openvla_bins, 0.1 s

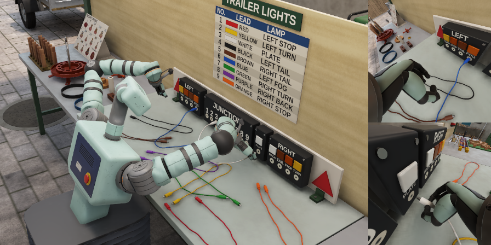R 303 155 1882, 38 51 77, 53 56 -63, 2, tips 15 28 90, 16 48 91, 6 38 52. L -96 -126 2077, 44 81 38, 38 22 -90, 12, tips 15 -22 90, 14 -57 91, 5 -37 62. Base. Camera 1918, 0 -87 -50

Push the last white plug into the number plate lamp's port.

129 128 129 128 128 128 0 127 125 130 127 131 130 128 128 128 128 128 128 128 128 128 37 128 128 128 128 128 128 128 128 128 128 128 128
